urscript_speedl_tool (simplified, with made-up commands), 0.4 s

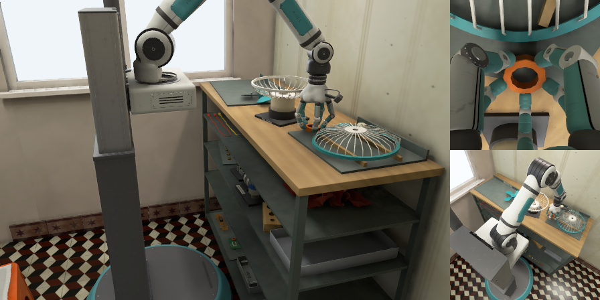R 310 426 1212, 0 100 0, -93 0 36, 49, tips 0 -32 146, 31 -9 146, 19 26 146, -19 27 146, -31 -10 146. Base. Camera 1359, 0 40 92, 100 0 0

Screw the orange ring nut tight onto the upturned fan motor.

speedl(in_tool([0.020, -0.018, -0.155, 0.00, 0.00, 0.00]), a=5)
rq_move(200)
set_thumb([0.000, 0.000, 0.000])
set_index([0.000, 0.000, 0.000])
set_middle([0.000, 0.000, 0.000])
set_ring([0.000, 0.000, 0.000])
set_little([0.000, 0.000, 0.000])
set_base([0.000, 0.000, 0.000])
